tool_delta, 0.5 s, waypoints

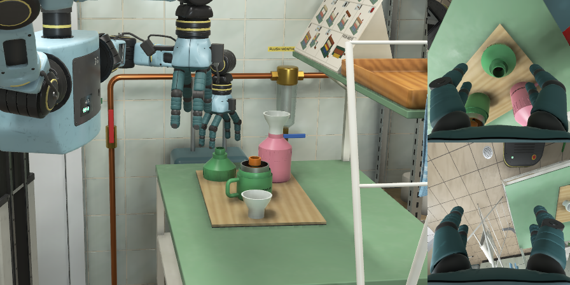R -33 271 1225, 0 100 0, 13 0 99, 112, tips 19 -66 131, 19 66 131, -19 66 131, -19 -66 131. L 27 511 1970, 0 100 0, 63 0 78, 101, tips 18 59 131, 19 -59 131, -19 -59 131, -19 58 131. Base. Camera 632, 0 26 97, 100 -2 0

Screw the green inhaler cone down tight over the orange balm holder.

R500500500500500500500 L500499586500499500501t500500500i500500500m500500500r500500500 B500500500
